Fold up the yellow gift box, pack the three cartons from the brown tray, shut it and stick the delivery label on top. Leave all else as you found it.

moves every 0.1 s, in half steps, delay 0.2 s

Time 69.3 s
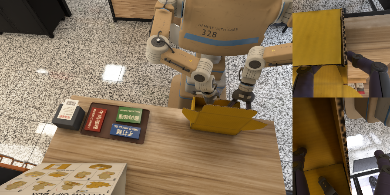C559 R570712361539592504536481592126t500425646i500574647e499636389 L591710341486583446597500476017t500516644i500481645e640621363

L501490501t500487495i500525490
L501488501t500486494i500526488
Lt500485493i500528487
Lt500484492i500529486
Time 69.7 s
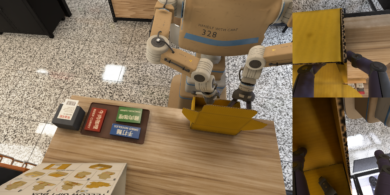C559 R570712361539592503536481592126t500425646i500574647e499636389 L591709341486583446597500476016t500515644i500482646e640620363

L501500501t500483492i500530485
L501506501t500482492i500531485
L501510501t500482491i500532484
L500516503t500481491i500533483
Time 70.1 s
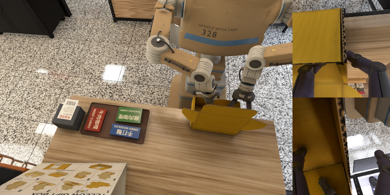C559 R570712361539592503536481592126t500425646i500574647e499636389 L591710341486583446597500476016t500515644i500482646e640620363

L500522503
L503526503
L503526503
hold
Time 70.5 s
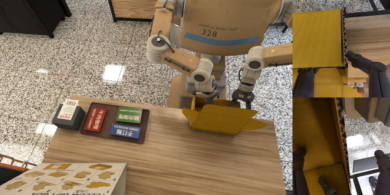C559 R570712361539592504535481592126t500424646i500574647e500636389 L591710341486582445597501476015t500515644i500483645e640622363

hold
Rt500504502 L503518503
L503510503
L503504503
L503498503
Rt500503501 L503492503
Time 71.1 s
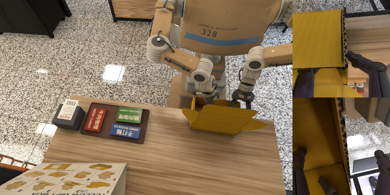C559 R570712361539592503536481592126t500425646i500574647e499636389 L591710341486582445597501476015t500515644i500483645e640621363

L503488503
L500488503
L500488503
Rt500502501 Lt500480490
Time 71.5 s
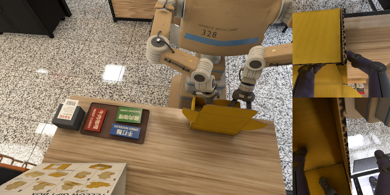C559 R570712361539592503536482592126t500426646i500574647e499636389 L591709341486583446597500476013t500514644i500484645e640620363

L500494503
L497500503t500480490i500523488
Rt500502500 L499506504
L499510504
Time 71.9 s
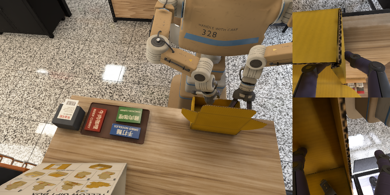C559 R570712361539592503536482591126t500425646i500574647e499636389 L591709341487583446597500476003t500512644i500492643e640620363

L499512504
L499518504
L500522503
Lt500482491i500525486
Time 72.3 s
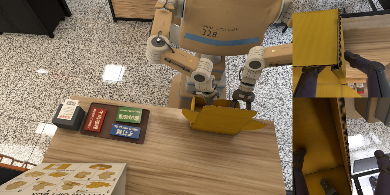C559 R570712361539592504536481591126t500424645i500574647e499636389 L591710341486582445597500476003t500511644i500492643e640622363

Rt500504502 L499520504
Rt500505502
hold
R499498504t500505503
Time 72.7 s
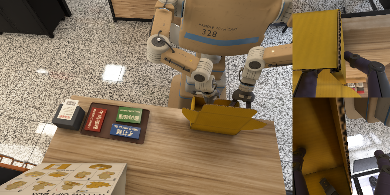C559 R570712361539592504536481591126t500424645i500574647e500636389 L591710341486582445597500476003t500511643i500492643e640622363

R496472504t500506503 L500514503
R490442505 L499508504
R483422504503500497500t500499500 L499504504
R478416507t500496498 L499500504
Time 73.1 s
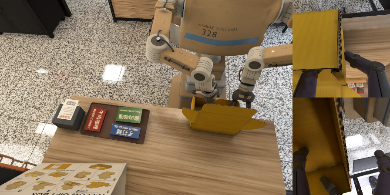C559 R569707362539592505536480591126t500429648i500574647e498633390 L591710341486583445597500476003t500511643i500492643e640622363

R474416509 L500494503501500501500
R475422510501500499500 L500492503
R486448506 L500492503t500484492i500522488
R496480504 Lt500490496i500514494
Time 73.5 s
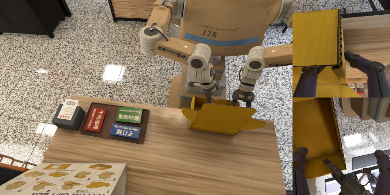C559 R564690362541591505536479591126t500426646i500574647e493624392 L591710341486583446597501476003t500511644i500492643e641621363

Lt500494498i500509497
hold
R500498503
Lt500491497i500510496
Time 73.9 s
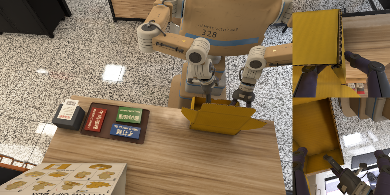C559 R563688363541591505536478591126t500426646i500574647e492622393 L591709341486583446597501476005t500512645i500491644e641621363

L502498504
L503498505
Li500512495
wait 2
B503498500
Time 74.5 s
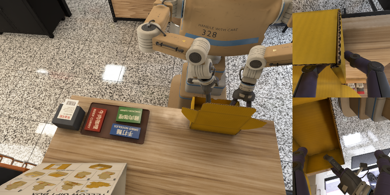C559 R563688363541591506536478591126t500426646i500574647e492622393 L591709342486583446597501476005t500512645i500491645e641621363

B510494500
B520488501
B528483501
B531481501
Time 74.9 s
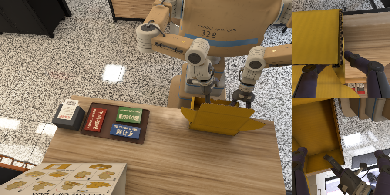C559 R561687361541591505536479591126t500426646i500574647e491622391 L590709340486583446597501476004t500512645i500491645e639621361

B531481501
R502496507499500499500 B526484501
B517490501
hold
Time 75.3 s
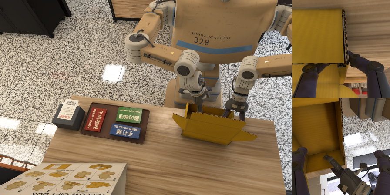C559 R551688349541591506535478591126t500426646i500574647e481622380 L579709328486583446597501476004t500512645i500491644e630621351

hold
Lt500492497i500511496
hold
hold
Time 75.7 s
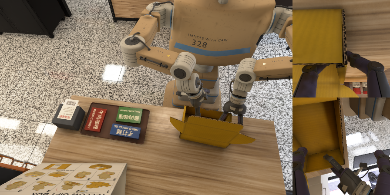C559 R549687347542591505535479591126t500426646i500574647e477622377 L578709326486583446597501477004t500512645i500491644e627621347

Li500510496
Li500509496
Lt500492497
Lt500493497
hold
R497498503t500497498i500503498 Lt500494497i500508496
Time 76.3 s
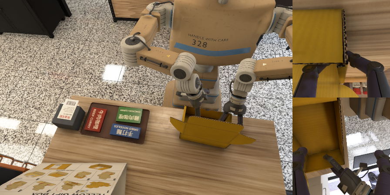C559 R549688347542591505535478591126t500426646i500574647e478623377 L578709326486583446597501477005t500512645i500491645e627621347

R458498505500510503500e465490515 L482496505t500495498i500506497e479492505
R406498509500522506500i500503498e424488534 L459496509i500505498e454486512
R376498513500530506500t500496498i500504498e406494548 L444496512e446490516
R370500513500530506500t500498499i500502499e411488557 L442498510t500495498
R372500511502530507500t500496498i500504498e421486561 L445498510500502500500
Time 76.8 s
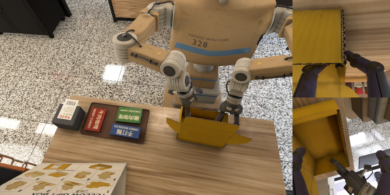C559 R536688348540592501545480587126t500423644i500577645e469621380 L572709327486583446597501477005t500513645i500491645e622619349

R373500513503530508500e428492562 L447498511
R376500513503530508500e438500560 L450500511
R375500511500530508500e448488564 L452502508i500505498
R377500511500530508500e455490562 L469502507t500498499i500502499
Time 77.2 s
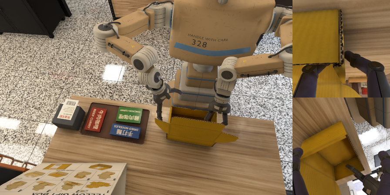C559 R508688350535593493565481574126t500419642i500580643e451619394 L560709328486583446597500476005t500513645i500490645e611620352

R380500511500532508500e465490557 L489500503t500501500i500499500
R390500509502534510500e473492548 Lt500503500i500497500
R407500508502536510500e482496535 Lt500501500i500499500
R428504505502542510500e489494525 Lt500502500i500498500
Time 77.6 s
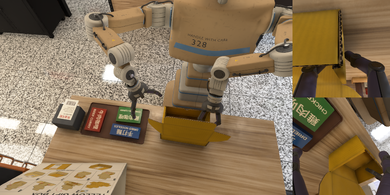C559 R481689351528595486581484557126t500418642i500581643e440618408 L554710329486583446597500476007t500514645i500490645e605621354

R445506504502544513500e494492516 L503498503t500504500i500497500
R459506504501548514500e499492507 Lt500507500i500491501
R470506503501550514500 L503496503t500504500i500494501
R473508503502552513500e508494488 L507472517t500507500i500490501
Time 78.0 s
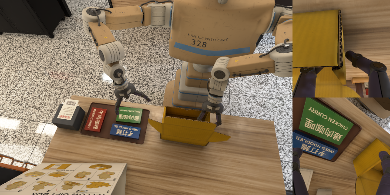C559 R466691352516597481595490529126t500418642i500581643e436616415 L554710329486583446597501476014t500517645i500487645e606621354

R476512503502550513500e511488485 L510444533t500504501i500494501e502454513
R482530502500540508500e508500483 L518428543t500506501i500493501e504426522
R492550503500522506500 L525432541e503416532
R497542503500510503500 L539440535t500502500e515418532
